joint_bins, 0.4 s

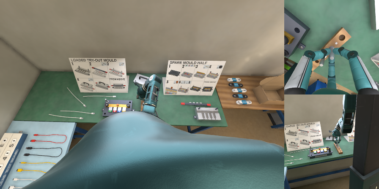R joints 27 21 72 38 -107 73, 460 -117 62, 0 0 -100, -5 -100 0, 8, tips 0 -12 151, 11 6 152, -11 6 152. Torso joints 836. Base. Camera 92 -15 861, 45 -11 -89, -24 -97 0

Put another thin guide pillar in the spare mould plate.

128 128 140 131 119 136 17 128 131 125 124 126 124 132 126 124 128 128 128 128
